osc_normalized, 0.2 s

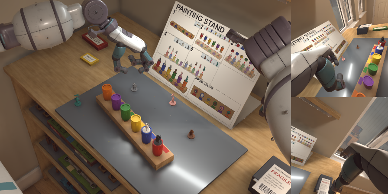R 704 -207 401, 12 1 -99, 99 -10 12, 119, tips 21 -14 152, 30 130 154, 6 130 155. L 676 327 130, -10 -18 -98, -77 63 -3, 20, tips 24 -30 134, 25 -86 135, 9 -54 93. Camera 55 -473 997, 46 55 -70, 76 -64 0

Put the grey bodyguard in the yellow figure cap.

[0.000, 0.000, 0.000, 0.000, 0.000, 0.000, -1.00, 0.000, 0.000, 0.000, 0.000, 0.000, 0.000, 0.000, 0.000, 0.000, 0.093, 0.107, -0.029, -0.001, -0.005, -0.258, 0.66, 0.000, 0.000, 0.000, 0.000, 0.000, 0.000, 0.000, 0.000, 0.000]
